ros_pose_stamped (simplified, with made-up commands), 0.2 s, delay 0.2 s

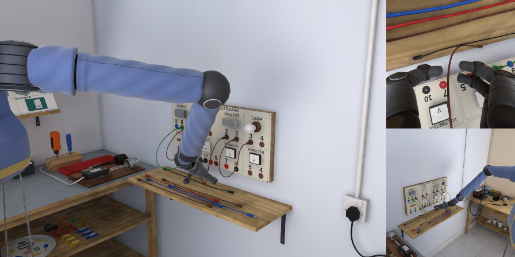R 897 -549 904, 81 -17 -55, 41 85 33, 30, tips 0 -27 158, 15 26 160, -15 25 160. Base. Camera -832 -1059 1577, 92 31 -24, 32 -95 -1
pose: {position: {x: 0.8965, y: -0.5491, z: 0.9035}, orientation: {x: 0.270, y: 0.839, z: 0.047, w: 0.469}}
gripper: {position: 0.0303}
thumb: {thumb_x: 0.0000, thumb_y: -0.0273, thumb_z: 0.1584}
index: {index_x: 0.0152, index_y: 0.0256, index_z: 0.1602}
middle: {middle_x: -0.0152, middle_y: 0.0254, middle_z: 0.1603}
base: {forward: 0.0000, left: 0.0000, turn_left: 0.000}

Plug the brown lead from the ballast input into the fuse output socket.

pose: {position: {x: 0.9129, y: -0.5551, z: 0.8916}, orientation: {x: 0.269, y: 0.838, z: 0.048, w: 0.472}}
gripper: {position: 0.0297}
thumb: {thumb_x: 0.0000, thumb_y: -0.0266, thumb_z: 0.1583}
index: {index_x: 0.0152, index_y: 0.0256, index_z: 0.1601}
middle: {middle_x: -0.0152, middle_y: 0.0255, middle_z: 0.1602}
base: {forward: 0.0000, left: 0.0000, turn_left: -0.001}
